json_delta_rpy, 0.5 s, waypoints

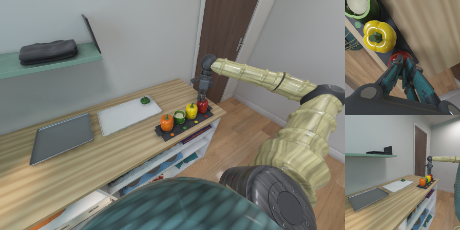R 582 -522 955, 0 0 -100, 69 -73 0, 10. Base. Head -29 45. Camera 121 -41 1432, 61 -34 -71, -49 -87 0

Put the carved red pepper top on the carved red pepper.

{"arm": {"position": {"x": 0.2, "y": 0.7, "z": -5.8}, "rotation": {"roll": 0.0, "pitch": -0.1, "yaw": 0.0}, "grip": 0.06}}
